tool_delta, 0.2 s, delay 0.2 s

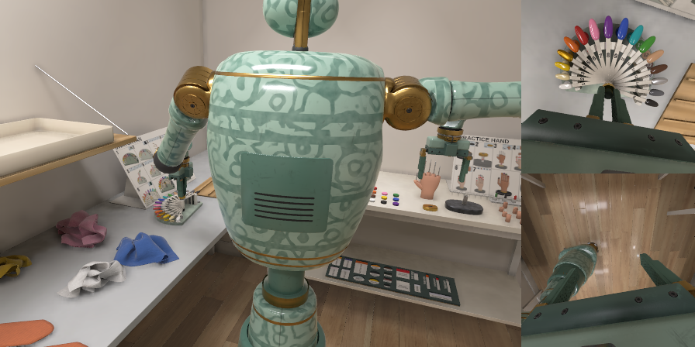R 570 362 1071, 0 100 0, 98 0 -17, 110. L -305 563 1378, -1 100 1, 33 -1 94, 14. Base. Camera 654, 1 32 95, 100 -2 0

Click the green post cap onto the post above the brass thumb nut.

R502498500500500500500 L500499501500499500493 B500500500
